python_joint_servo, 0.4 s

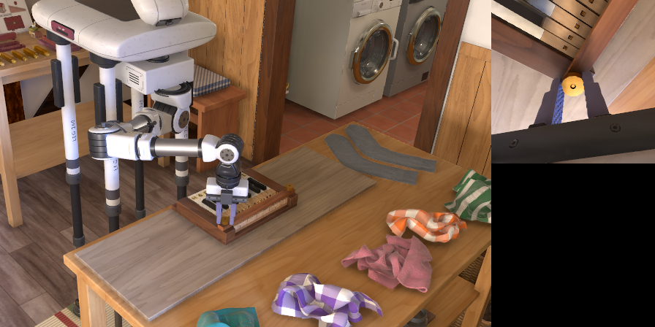R joints 75 99 -79 107 -78 98 -99, 681 -162 83, 0 0 -100, 73 69 0, 25. Torso joints 578. Base. Camera 1625 -1131 1043, -58 64 -50, 71 70 7
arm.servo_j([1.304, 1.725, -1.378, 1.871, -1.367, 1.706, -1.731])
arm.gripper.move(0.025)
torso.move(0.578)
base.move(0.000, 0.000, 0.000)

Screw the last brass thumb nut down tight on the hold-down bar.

arm.servo_j([1.314, 1.791, -1.425, 1.870, -1.319, 1.643, -0.886])
arm.gripper.move(0.019)
